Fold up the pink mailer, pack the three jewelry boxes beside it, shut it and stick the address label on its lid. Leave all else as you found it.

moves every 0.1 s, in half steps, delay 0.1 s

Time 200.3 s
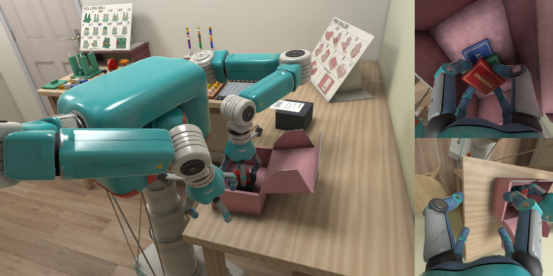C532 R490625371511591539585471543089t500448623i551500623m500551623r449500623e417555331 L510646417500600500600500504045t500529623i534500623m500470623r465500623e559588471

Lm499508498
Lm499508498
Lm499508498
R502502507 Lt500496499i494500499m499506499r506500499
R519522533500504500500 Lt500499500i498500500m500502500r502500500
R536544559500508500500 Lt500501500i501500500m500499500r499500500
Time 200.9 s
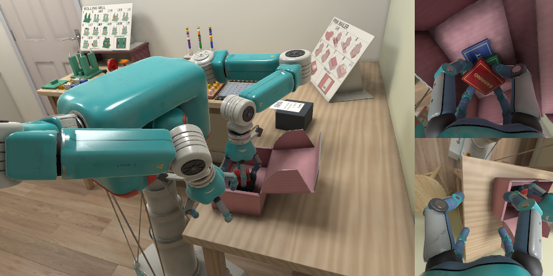C532 R491626372512591539585471543089t500448623i551500623m500551623r449500623e418555331 L510646417500600500600500504046t500529623i534500623m500470623r465500623e559588471

R538544560 Lt500502500i502500500m500498500r498500500
R526532544e549506517 L499496502t500503500i503500500m500497500r497500500
R512516522500502500500e528500513 L498486501t500504500i504500500m500496500r496500500
L498472501t500514500i511500500m500488500r488500500
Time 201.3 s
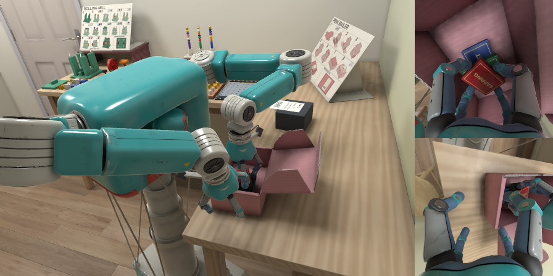C532 R498634383512591539587471540089t500448623i551500623m500551623r449500623e430557334 L511645417500600500600500504051t500531623i537500623m500467623r463500623e559587471

L498456501t500521500i519500500m500480500r481500500
L498444499t500527500i525500500m500474500r474500500
L500440500t500522500i522500500m500476500r478500500
L502436501502498501500i513500499r488500499
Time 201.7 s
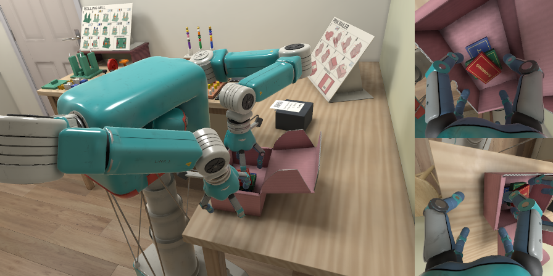C532 R498635383513591538587471540089t500448623i551500623m500551623r449500623e431556335 L510636417500600500600500504096t500555624i557500624m500446624r441500624e558583471

L512418495503488505500t500507499
L527402485505478512500t500503500
L549408475506474514500
L571422465507472512500
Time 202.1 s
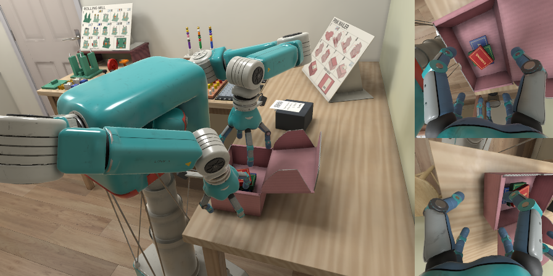C532 R498634383513591538587471540089t500448623i551500623m500551623r449500623e431556334 L515618415494600502599506515118t500566623i566500623m500435624r434500623e558575473

L586442457509472513500e493480496
L594458451509474513500
L601474449509474513500
L599486451509474511500
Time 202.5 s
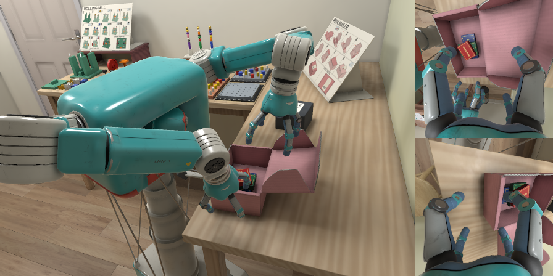C532 R498635383513591538587471540089t500448623i551500623m500551623r449500623e431557334 L536606404481598506592515537118t500566623i566500623m500435624r434500623e556571470

L579500461506482506500
L554510473501490502500
L529508488500496500500
L509502497
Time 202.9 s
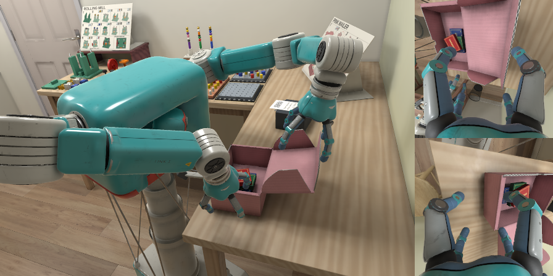C532 R498635383513591538587471540089t500448623i551500623m500551623r449500623e431557334 L549607398476597507587518546118t500566623i566500623m500435624r434500623e553572464

hold
hold
R504516507500502500500 L499528504
R509532511500504500500 L501558504e514528509
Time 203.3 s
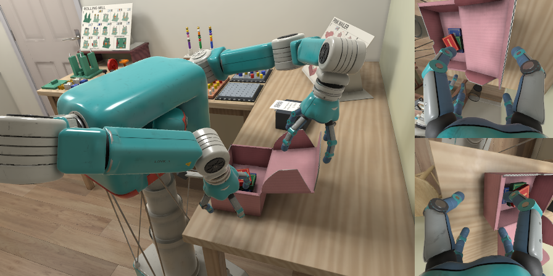C532 R498635383513591538587471540089t500448623i551500623m500551623r449500623e431557334 L549608398477597507587518546118t500566623i566500623m500435624r434500623e552573463

R508532509 L505572504500502500500e514532510
R503520503 L503570503
R498514501 L501570504
R498514501 L499562504
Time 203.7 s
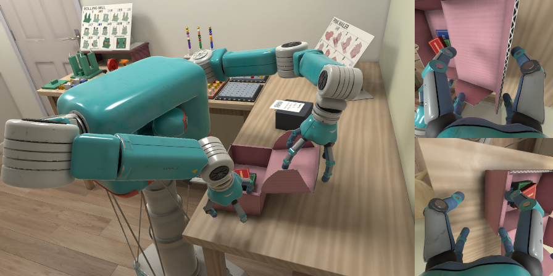C532 R500640385514591539588471538090t500448623i553500623m500552623r449500623e434559335 L550624398477597508588517545118t500566623i566500623m500435624r434500623e555579466

R496514501 L485522508500502500500
R496514501i497500501 L467476513
L460446515499500498500
Ri496500501m500500501 L462440514
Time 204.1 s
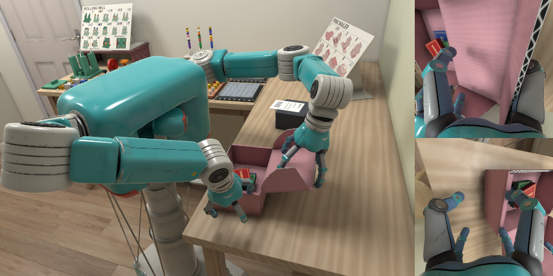C532 R500641385514591540588470537090t500448623i554500622m500552623r449500623e434560334 L546626400477597508588517544118t500566623i566500623m500435624r434500623e557583468

Ri495500501 L458442514r501500501e499464510
L451448516t500499500
L446452519t500498500
Ri494500502 L446456519500500500500r503500501
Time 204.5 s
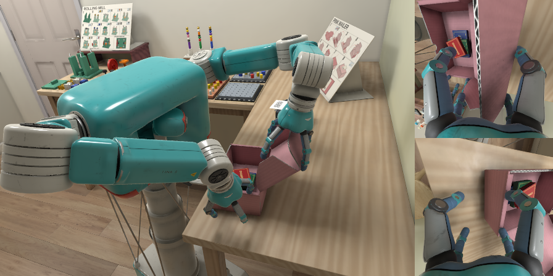C532 R500641385514590540588470537091t500448623i554500622m500552623r449500623e434560334 L535613404478597507588516545119t500567623i566500623m500435624r433500623e557575470

Rm500499501 L444464520t500498500
Ri493500502 L440470524r503500501
L437476522500500500500
Ri492500502 L437482522501500498500
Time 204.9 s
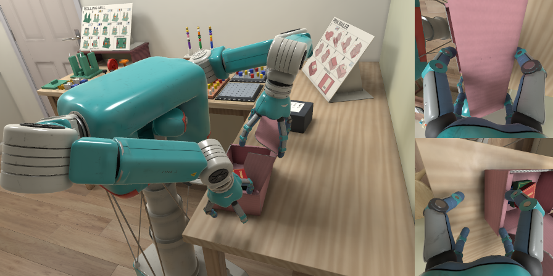C532 R500641385514590540588470537091t500448623i554500623m500552623r449500623e434560334 L524607408479597507588516545117t500565623i566500623m500435624r434500623e556572471

L435494522
L434506524e496488499
Ri491500501 L436514524e497494497
Rm500498501 L443516522500500500500t500501500
